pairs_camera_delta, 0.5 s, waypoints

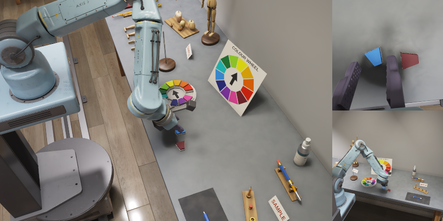R 44 57 1098, 54 44 72, 29 71 -64, 39. Camera 1576, -7 -66 -75

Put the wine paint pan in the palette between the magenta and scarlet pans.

position x=+7 y=+53 z=-16 rotation rx=+0.3 ry=+1.3 rz=+1.6
